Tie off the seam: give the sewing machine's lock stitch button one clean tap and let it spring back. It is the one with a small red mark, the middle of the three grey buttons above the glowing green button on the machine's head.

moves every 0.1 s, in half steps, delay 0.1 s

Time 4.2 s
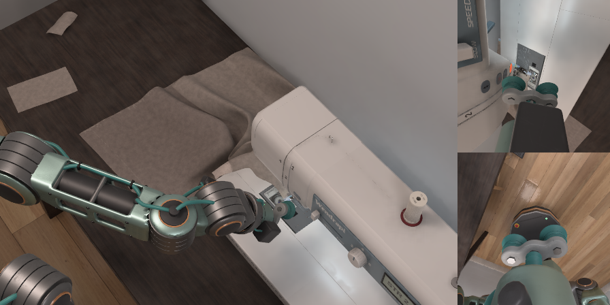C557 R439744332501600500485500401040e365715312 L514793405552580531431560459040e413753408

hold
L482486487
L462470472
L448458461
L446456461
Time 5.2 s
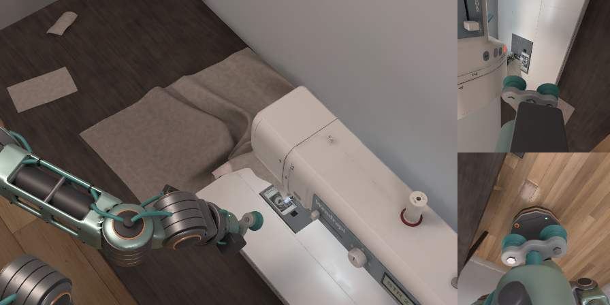C557 R439744332501600500485500401040e365715312 L500782394552580531432560459040e401739404

hold
hold
hold
hold
hold
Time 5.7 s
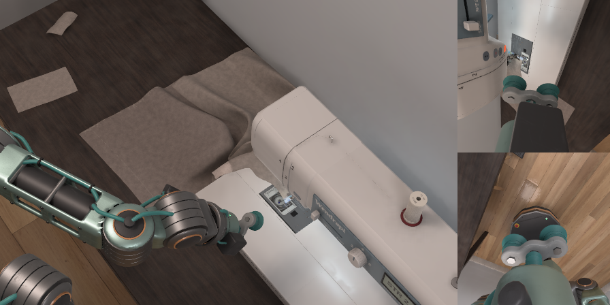C557 R439744332501600500485500401040e365715312 L500782395552580531431560459040e401739404

hold
hold
hold
hold
hold
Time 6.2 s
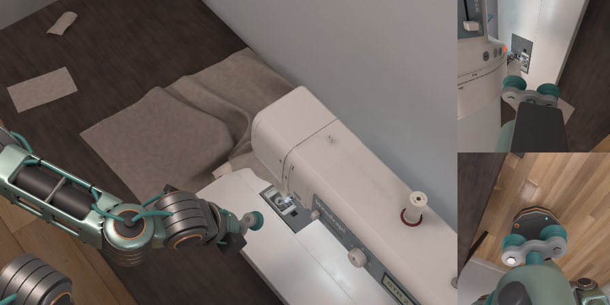C557 R439744332501600500485500401040e365715312 L500782395552580531431560459040e401739404

hold
hold
hold
hold
hold
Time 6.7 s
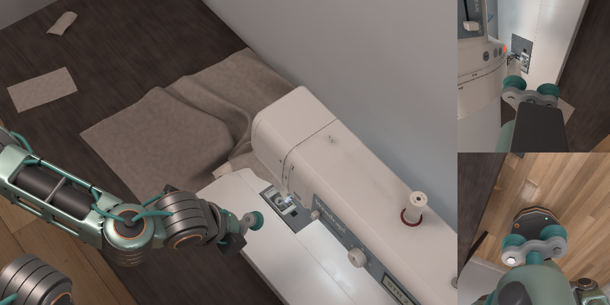C557 R439744332501600500485500401040e365715312 L500782395552580531431560459040e401739404

done
